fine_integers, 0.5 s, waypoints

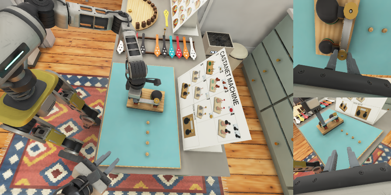R 446 -147 151, 28 77 -57, 94 -34 0, 29. L 440 147 95, 0 0 -100, 11 -99 0, 25. Base. Camera 538 -186 745, -7 47 -88, 95 29 8
44613,-14676,15146,-19635,-13740,-10225,2889,43997,14652,9535,31338,1667,-13,2521,0,0,0

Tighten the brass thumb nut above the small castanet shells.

44628,-14682,15145,-19637,-13739,-10223,2889,43998,14655,9426,27697,-14777,-36,1566,0,2,3
